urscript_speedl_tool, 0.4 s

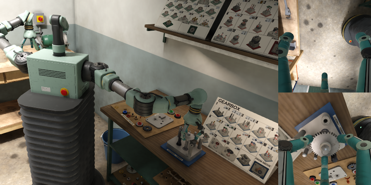R 331 709 963, 0 100 0, -94 0 33, 62, tips 0 -38 146, 34 21 146, -34 20 146. L -777 521 1657, 0 100 0, 99 0 -15, 142, tips 0 82 147, 71 -41 147, -71 -41 147. Base. Camera 842, 4 44 90, 100 -9 0

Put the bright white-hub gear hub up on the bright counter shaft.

speedl(in_tool([0.001, 0.001, 0.108, 0.00, 0.00, 0.00]), a=5) # right
rq_move(169) # right
set_thumb([0.000, 0.000, 0.000]) # right
set_index([0.000, 0.000, 0.000]) # right
set_middle([0.000, 0.000, 0.000]) # right
speedl(in_tool([0.000, 0.000, 0.000, 0.00, 0.00, 0.00]), a=5) # left
rq_move(0) # left
set_thumb([0.000, 0.000, 0.000]) # left
set_index([0.000, 0.000, 0.000]) # left
set_middle([0.000, 0.000, 0.000]) # left
set_base([0.000, 0.000, 0.000])
